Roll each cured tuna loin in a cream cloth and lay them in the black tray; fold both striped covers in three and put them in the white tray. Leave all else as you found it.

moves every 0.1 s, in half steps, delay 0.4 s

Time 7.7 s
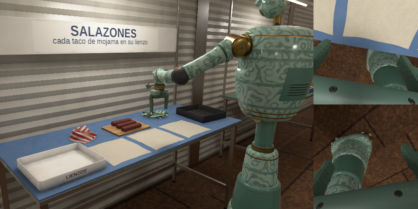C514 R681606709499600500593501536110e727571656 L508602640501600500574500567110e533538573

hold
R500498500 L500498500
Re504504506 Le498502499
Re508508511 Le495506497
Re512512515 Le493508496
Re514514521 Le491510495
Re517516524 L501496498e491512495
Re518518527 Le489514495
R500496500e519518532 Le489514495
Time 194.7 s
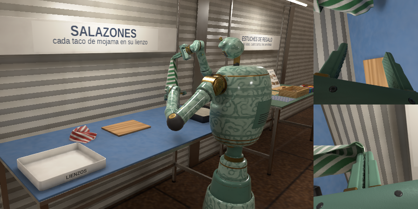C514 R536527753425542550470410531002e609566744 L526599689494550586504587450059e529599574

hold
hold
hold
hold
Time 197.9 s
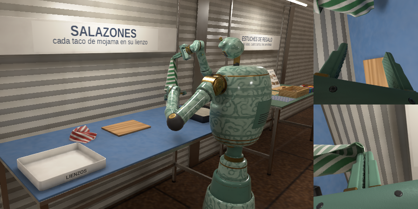C514 R536527753425542550470410531002e609566744 L526599689494550586504587450059e529599574

hold
hold
hold
hold
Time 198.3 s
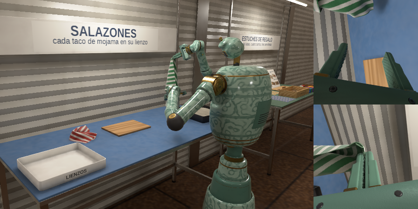C514 R536527753425542550470410531002e609566744 L526599689494550586504587450059e529599574

hold
L503492533505492491497e495532545
L506486568510484480500e493558588
L507482582512484477500e496558604
L506482580513484475494
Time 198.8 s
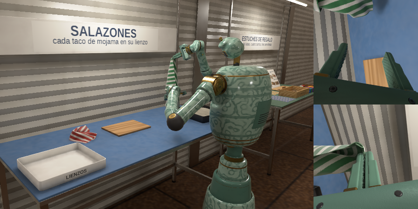C514 R536527753425542550470410531002e609566744 L526599689494550586504587450059e529599574

L510482564513484475500
L516482548513482475500
L519482537514482473500
L521482529516480472500
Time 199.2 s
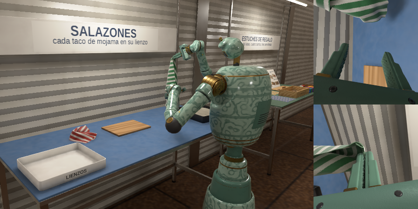C514 R535527753425542550470410531002e609566744 L527597703492545589520588457050e528608589

L522484523516480472500
L523484521515480472497e550538546
L521484520515480472500e553534550
L520484522515482472500e555530546
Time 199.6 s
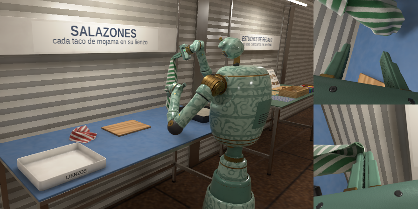C514 R536527753425542550470410531002e609566744 L530593713489539592543585470050e531616605

L519484521515482472500e557526547
L518486518515480472500e559524546
R503500499 L519486516515480472500
L519486516515480472497
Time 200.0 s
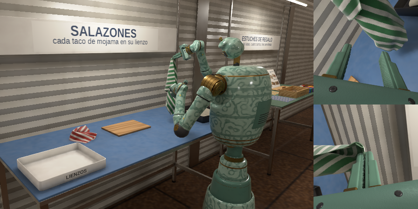C514 R536527753425542550470410531002e609566744 L535590717482531593564576487047e542623615

L515484514515480472500
L513484514515480472500
L513486514515480472500
L512486511515480472500
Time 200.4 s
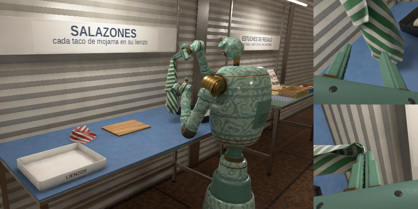C514 R536527753425542550470410531002e609566744 L539587722475526593579561504047e554629624

L511486510515482472500
L508488506514482473497e527496518
L505492503509488482497e486498502
Le460498491
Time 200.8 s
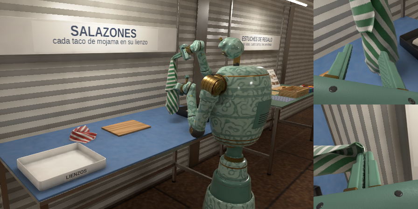C514 R536527753425542550470410531002e609566744 L541584725466523591589541523044e568630633

L500500500501500498500e456498489
L502496501505494491500e492498503
L504492502511486479500
L505488503515482472500e533496524
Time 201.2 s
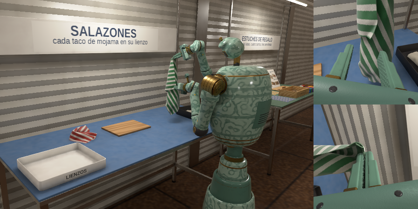C514 R536527753425542550470410531002e610566744 L543582726460521589591524535041e574630637

L503488499514482473500e508494520
L499492497509488482500e499496511
L498496499504494493500e500498504
hold
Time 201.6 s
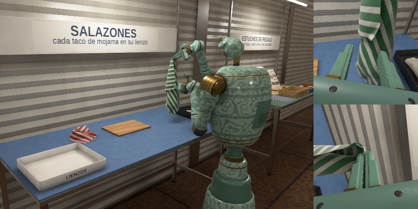C514 R536527753425542550470410531002e609566744 L543581726456521587590512542041e573630638

hold
hold
L501500498
hold
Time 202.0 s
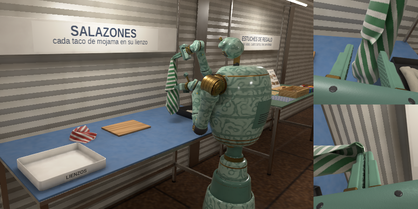C514 R536527753425542550470410531002e610566744 L543580726452522585587500549041e574629641

hold
hold
hold
hold
hold
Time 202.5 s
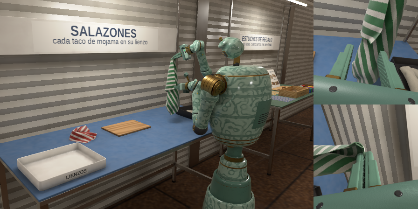C514 R536527753425542550470410531002e610566744 L543580726452522585587500549041e574629641

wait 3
L501500516500496500500e489496512
L502502530498492499500e481490524
L501504537496490498500e487486529
L500504536496488498500e490484529
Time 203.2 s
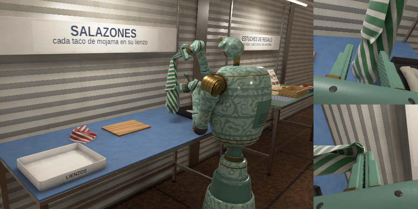C514 R536527753425542550470410531002e610566744 L543580726452522585587500549041e574629641

L495504531498488499500e483484525
L491504527498490499500e486488522
L488504523e491490518
L488504523e489492512
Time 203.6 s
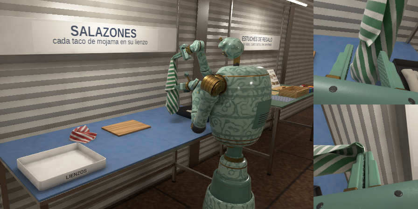C514 R536527753425542550470410531002e609566744 L543580732448523582585500553041e572627645

L486504522e486492509
L484506523e486492509
L484506523e486492506
L483506520e486492506
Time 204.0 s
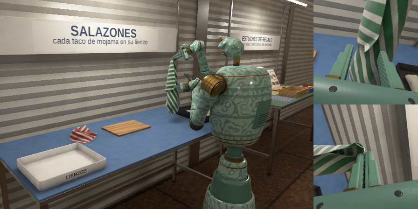C514 R536527753425542550470410531002e609566744 L542581738443525578581501559041e569624650

L490502511e491494504
Le497498501
hold
hold
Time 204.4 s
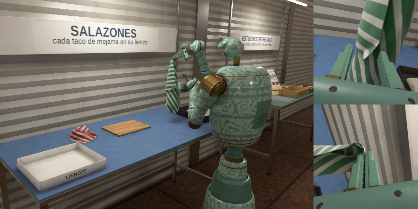C514 R536527753425542550470410531002e609566744 L538583743443525578581501559041e566622652

hold
hold
L500498500500500500486
hold
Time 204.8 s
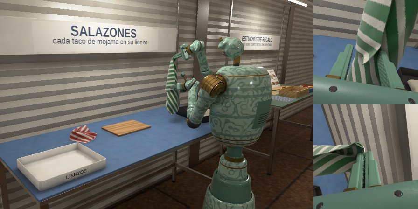C514 R536527753425542550470410531002e609566744 L537583745443525578581500559041e565622652

hold
hold
hold
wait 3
L501500498500500500486
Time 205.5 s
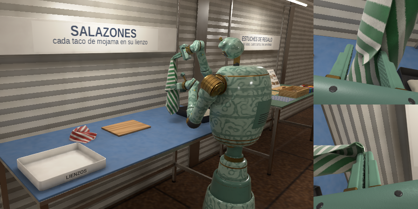C514 R536527753425542550470410531002e609566744 L537583745443525578581500559039e565622652

hold
hold
hold
L500498500500500500494
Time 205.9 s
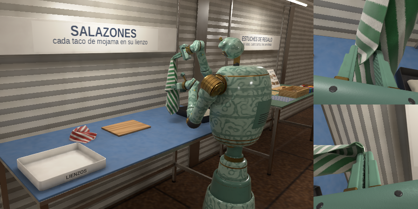C514 R536527753425542550470410531002e609566744 L537583745443525578581500559015e565622652

L500498500500500500494
L503498499500500500495
L503500499
hold
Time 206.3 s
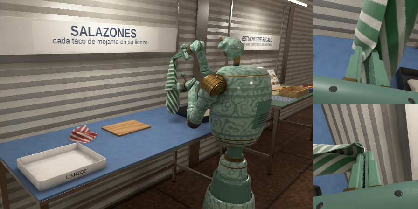C514 R536527753425542550470410531002e609566744 L537583745443525578581500559004e565622652

hold
hold
hold
hold
hold
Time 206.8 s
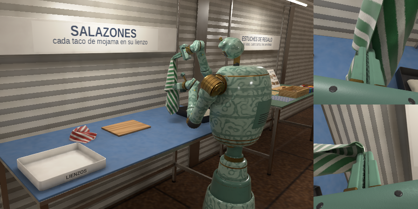C514 R536527753425542550470410531002e609566744 L537583745443525578581500559002e565622652

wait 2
R503504504496496500500 L489488495490504506500
R503510508491492500500e498518495 L480476490481510515500
R503514511488490501500e497522489 L476470490476512517500
R502514510489490499500e497520489 L476472490476512517500
R503512511489490499500 L477472488476512517500
R504514509489492499500 L477472488476512517500
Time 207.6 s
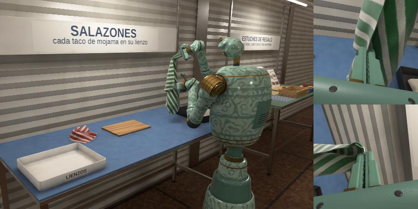C514 R536527753424543549470410532002e610566745 L536582744443526578581503558002e564621653

R504512509488492501500 L474472489476512517500
R503512511488490501500e498512495 L474472489476510517500
R503514511489490499500e496512491 L475472487476510517500
R504514509489490499500e497510492 L477472488476512517500
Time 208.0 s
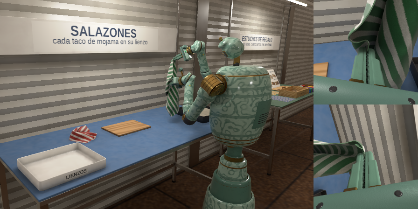C514 R536531756421548538466414538002e609571743 L530576742447534578585526546002e556615658

R504512509489492499500e501506498 L477472488476512517500
R504512509489490499500e502506501 L475472487476512517500
R505512512489490499500e501506498 L475474487476512517500
R505512512487490500500e498506495 L475472487477512518500
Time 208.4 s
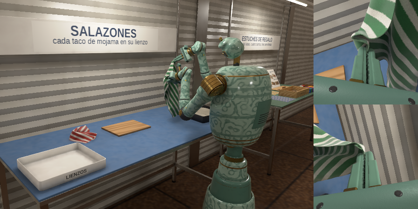C514 R537533758419550529464417542002e609573742 L525571740449540576584542534002e553611661

R504512509488492501500e496504494 L475472487477512518500
R504512509489492499500e497504496 L475472487476512517500
R504512509489490499500e498500499 L475470487476510517500
R504512509489490499500e500500500 L475472487476510517500
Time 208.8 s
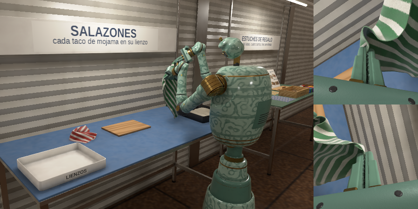C514 R538536760417553519460421546002e609575741 L520565738451548573580557517002e548604666

R506512510489490499500e499500497 L475472487476512517500
R506512510489490499500e499500497 L476472485477512518500
R504512509489492499500e500498500 L476472485477512518500
R504510509489492499500e499496502 L475472487476512517500
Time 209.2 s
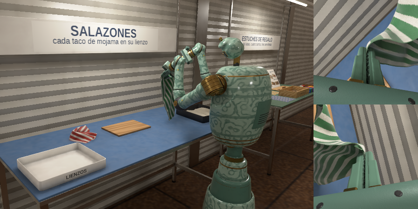C514 R539539763416554508456425550002e609575740 L514559735451554568573568499002e544596669

R504510509487490498500e499494502 L475470487476512517500
R504512509488490501500e501496503 L475470487477512518500
R506512510488490501500e501496503 L473470486477512518500
R504510509489492499500 L476474485478510516500
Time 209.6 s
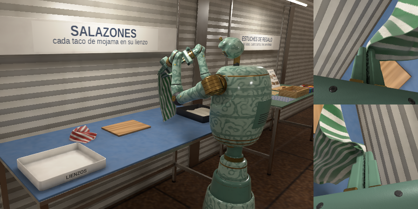C514 R539542765416555498452429552002e609575740 L509553733450559563562575479002e541588672

R502504505 L487484491486506511500
R504500502 L497494496
R503500499500500500500
L501498498
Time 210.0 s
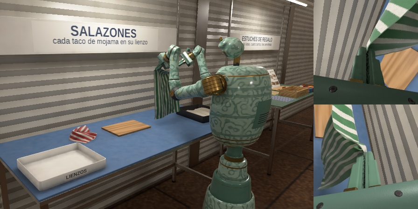C514 R540545767417554486448434555002e609575741 L503547730447563557550577460002e538580673

hold
hold
hold
hold
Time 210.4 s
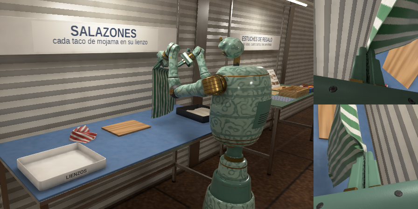C514 R541545768418554483447436555002e609574741 L501545729446564554545577454002e537577674

hold
R501498498
hold
hold
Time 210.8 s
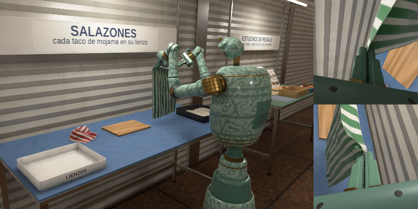C514 R541546768418554483447436555002e609574741 L501545729446564554545577454002e537577674

hold
hold
hold
hold
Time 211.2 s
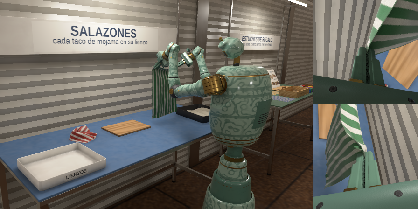C514 R541545768418554483447436555002e609574741 L501545729446564554545577454002e537577674

hold
hold
hold
hold
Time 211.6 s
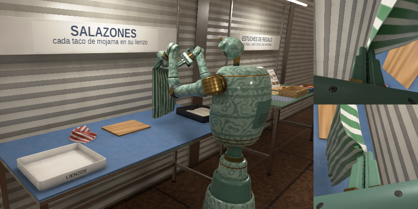C514 R541545768418554483447436555002e609574741 L501545729446564554545577454002e537577674

hold
hold
hold
hold
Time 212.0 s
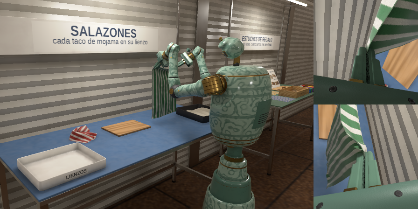C514 R541545768418554483447436555002e609574741 L501545729446564554545577454002e537577674

hold
hold
hold
hold
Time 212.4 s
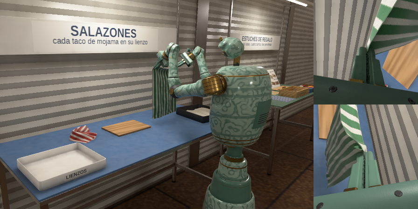C514 R541545768418554483447436555002e609574741 L501545729446564554545577454002e537577674

hold
hold
hold
hold
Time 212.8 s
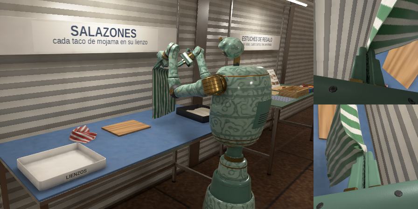C514 R541545768418554483447436555002e609574741 L501545729446564554545577454002e537577674

hold
hold
Le490498493
Le469492477
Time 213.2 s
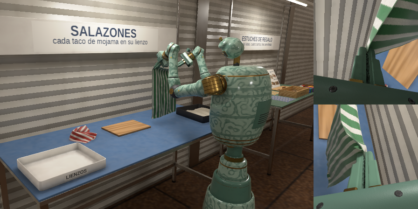C514 R541545768418554483447436555002e609574741 L501545729446564554545577454002e537577674

Le446484461
L501498498e436474449
Le435466442
Le437456439
L501500498e443452439
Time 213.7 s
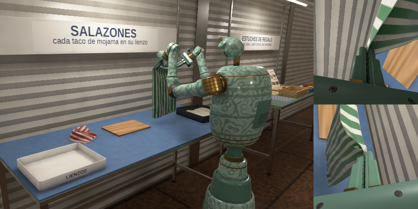C514 R541545768418554483447436555002e609574741 L501545729445564554545577454002e530576669

Le449444438
Le459440443
Le467438445
Le475436451
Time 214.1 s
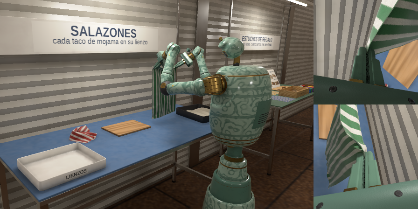C514 R541545768418554483447436555002e609574741 L501545729445564554545577454002e520570660

R503508499 L502506496499502497500e482448457
R505528498 L501522494
R508542497 L503534490499500497500
R512544495 L505538489496500498500
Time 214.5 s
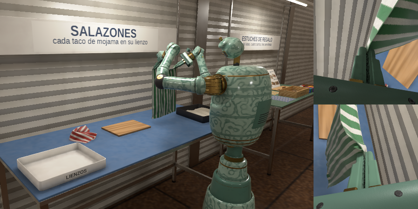C514 R541545768418554483447436555002e609574741 L501545729445564554545577454002e511557648

R514542489 L509536487496500498500
R516540486 L513532484
R517538484 L516532481497500496500
R519534481 L520532479494500495500
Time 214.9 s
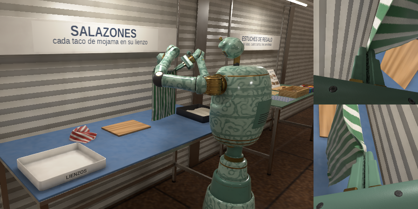C514 R542552768417554483447436556002e609579740 L501551728447565554546576454002e508553641

R524532476 L524534474492500494500e493494478
R528530472 L529532470492500494500
R533530467 L535530466493500492500
R533530467501498498500 L535530466493500492500
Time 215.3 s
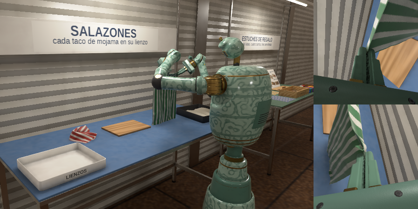C514 R545561764417554483447436556002e612590736 L505559724448568552548573451002e507557637

R533530467499498497500 L533530465492500494500
R531532466497498496500 L533532467490500493500
R530532468497498496500 L532530469491500491500
R532532469496498495500 L533532467491500491500
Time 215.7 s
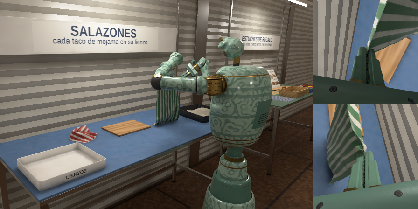C514 R551567759417554484447436556002e615597734 L510565718451572549551569448002e506556633

R532530469496500495500 L533532467491500491500
R533530467497500496500 L533532467491500491500
R531530466497500496500 L533530467491500491500
R530530468496500495500 L532530469491500491500
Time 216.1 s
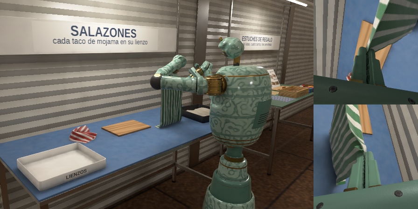C514 R558574752418555482446437556002e621606731 L517572711455578545554563445002e505555630

R529530470496498495500 L531530471491500491500
R531530471496498495500 L532532469491500491500
R529528470494498495500 L530528468491500491500e499506493
R529528470494500495500 L530528468491500491500
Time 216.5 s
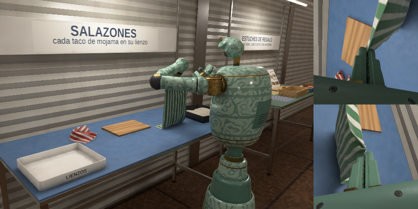C514 R564581745420557481444440558002e627613727 L524579704460583540558556441002e504554626

R529526470496500495500 L531528471491500491500
R529526470496500495500 L530528473491500491500
R528526472494500495500 L528526472491500491500
R527528473494498495500e535520489 L527528473490500493500
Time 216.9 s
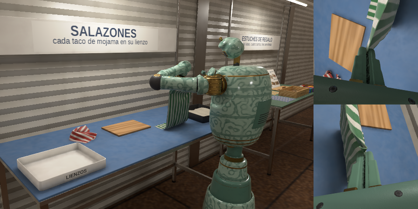C514 R570587739422558479442444560002e633619724 L530586697466587534561549438002e504554624

R527528473495498493500 L527528473491500491500
R527528473495500493500 L527528473491500491500
R525528473494500495500 L528528472491500491500
R526528471492500494500 L528528472491502491500
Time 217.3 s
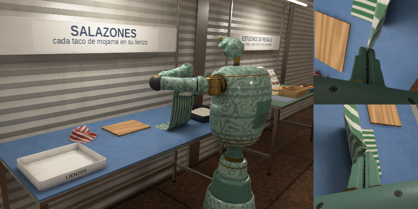C514 R577593732424560477441449562002e639624719 L537592691471591529564541435002e504555623

R527526473493500492500 L525526473491500491500
R525528477493500492500 L524528476491500491500
R522530480495498493500 L522530480492500494500
R518532482494498495500 L518532482492500494500e500526500
